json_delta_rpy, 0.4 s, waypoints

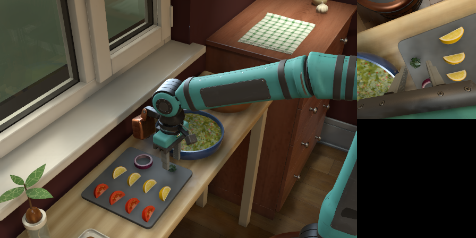R 510 156 50, 0 0 -100, -12 99 0, 44. Camera -127 819 885, 54 -59 -60, -73 -68 0

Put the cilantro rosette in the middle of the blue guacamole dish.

{"arm": {"position": {"x": 2.3, "y": -1.9, "z": -25.6}, "rotation": {"roll": -0.1, "pitch": 0.1, "yaw": 0.0}, "grip": 0.34}}
